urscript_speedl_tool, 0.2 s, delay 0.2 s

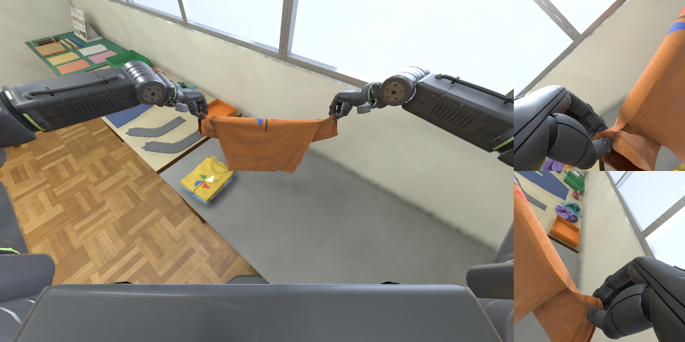R 259 360 476, -7 99 12, -45 -14 88, 0, tips 13 37 102, 18 47 105, 3 46 105, -11 42 102, -24 43 91. L -183 360 481, 7 99 12, -48 14 -87, 0, tips 14 -37 102, 17 -50 106, 4 -48 105, -11 -43 102, -23 -46 92. Base. Head 0 54. Camera 1587, 0 82 58, 100 0 0

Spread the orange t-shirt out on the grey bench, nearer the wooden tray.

speedl(in_tool([-0.003, 0.000, 0.001, 0.00, 0.00, 0.00]), a=5) # right
rq_move(255) # right
set_thumb([0.000, 0.000, 0.000]) # right
set_index([0.000, 0.000, 0.000]) # right
set_middle([0.000, 0.000, 0.000]) # right
set_ring([0.000, 0.000, 0.000]) # right
set_little([0.000, 0.000, 0.000]) # right
speedl(in_tool([0.002, -0.003, 0.001, 0.00, 0.00, 0.00]), a=5) # left
rq_move(255) # left
set_thumb([0.000, 0.000, 0.000]) # left
set_index([0.000, 0.000, 0.000]) # left
set_middle([0.000, 0.000, 0.000]) # left
set_ring([0.000, 0.000, 0.000]) # left
set_little([0.000, 0.000, 0.000]) # left
set_base([-0.002, -0.021, 0.11])
set_head([0.00, 0.00])
